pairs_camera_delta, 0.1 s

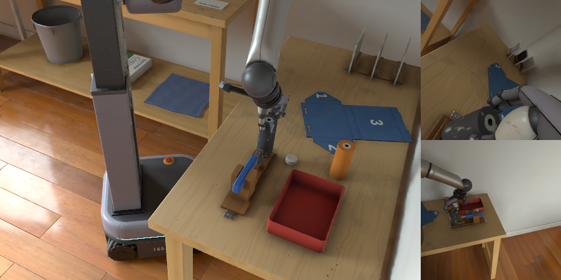R 142 -44 1041, -3 75 66, 61 -51 61, 32, tips 13 16 104, 21 60 105, 6 61 105, -9 34 51. Base. Camera 773, 3 -75 -66

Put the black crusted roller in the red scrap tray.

position x=+2 y=-44 z=-38 rotation rx=+0.0 ry=+1.7 rz=+1.5 grip=-15 thumb thumb_x=+2 thumb_y=+22 thumb_z=-6 index index_x=-2 index_y=-11 index_z=-3 middle middle_x=+0 middle_y=-12 middle_z=-4 ring ring_x=+0 ring_y=+0 ring_z=-1 | base forward=+0 left=+0 turn_left=+0.0
